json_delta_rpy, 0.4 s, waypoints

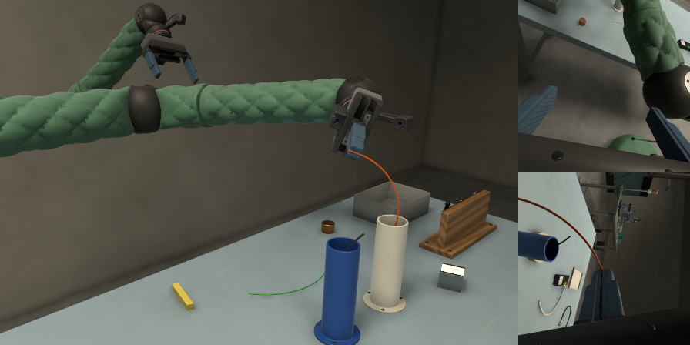R 742 -650 274, -68 -71 -21, 11 -37 92, 0. L 745 34 312, 1 -75 -66, -96 -19 20, 110. Camera 210 -1189 479, 52 80 -31, 84 -54 1

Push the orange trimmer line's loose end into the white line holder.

{"right": {"position": {"x": 20.0, "y": -10.2, "z": -53.8}, "rotation": {"roll": 6.2, "pitch": 7.5, "yaw": 1.6}}, "left": {"position": {"x": -0.3, "y": -0.1, "z": 0.2}, "rotation": {"roll": 0.1, "pitch": -0.1, "yaw": 0.0}}}
